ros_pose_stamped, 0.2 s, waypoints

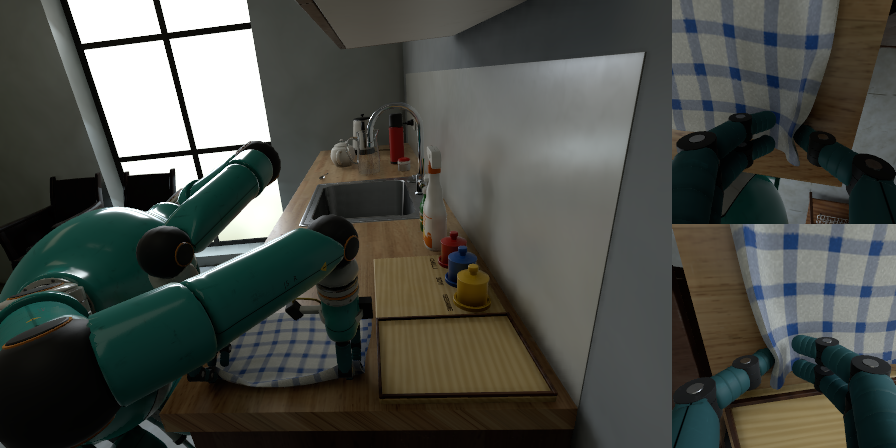R 511 -172 29, 0 14 -99, 0 99 14, 13, tips 0 -16 145, 12 14 146, -12 14 146. L 282 -173 31, 1 13 -99, 1 -99 -13, 14, tips 0 16 145, 12 -15 146, -12 -15 146. Base. Camera 570 -633 456, -11 92 -37, 99 7 -11
right_pose: {position: {x: 0.5113, y: -0.1716, z: 0.0289}, orientation: {x: 0.002, y: 0.998, z: 0.069, w: 0.002}}
right_gripper: {position: 0.0135}
right_thumb: {thumb_x: 0.0000, thumb_y: -0.0162, thumb_z: 0.1452}
right_index: {index_x: 0.0115, index_y: 0.0145, index_z: 0.1461}
right_middle: {middle_x: -0.0115, middle_y: 0.0142, middle_z: 0.1463}
left_pose: {position: {x: 0.2824, y: -0.1734, z: 0.0308}, orientation: {x: -0.998, y: -0.007, z: -0.003, w: 0.067}}
left_gripper: {position: 0.0140}
left_thumb: {thumb_x: 0.0000, thumb_y: 0.0163, thumb_z: 0.1449}
left_index: {index_x: 0.0115, index_y: -0.0148, index_z: 0.1461}
left_middle: {middle_x: -0.0115, middle_y: -0.0148, middle_z: 0.1462}
base: {forward: 0.0000, left: 0.0000, turn_left: 0.000}

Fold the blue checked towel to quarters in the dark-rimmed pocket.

right_pose: {position: {x: 0.5113, y: -0.1716, z: 0.0291}, orientation: {x: 0.002, y: 0.997, z: 0.076, w: -0.001}}
right_gripper: {position: 0.0203}
right_thumb: {thumb_x: 0.0000, thumb_y: -0.0197, thumb_z: 0.1450}
right_index: {index_x: 0.0115, index_y: 0.0186, index_z: 0.1459}
right_middle: {middle_x: -0.0115, middle_y: 0.0186, middle_z: 0.1462}
left_pose: {position: {x: 0.2825, y: -0.1732, z: 0.0311}, orientation: {x: -0.997, y: -0.007, z: -0.004, w: 0.073}}
left_gripper: {position: 0.0207}
left_thumb: {thumb_x: 0.0000, thumb_y: 0.0202, thumb_z: 0.1455}
left_index: {index_x: 0.0115, index_y: -0.0190, index_z: 0.1460}
left_middle: {middle_x: -0.0115, middle_y: -0.0185, middle_z: 0.1464}
base: {forward: 0.0000, left: 0.0003, turn_left: 0.000}
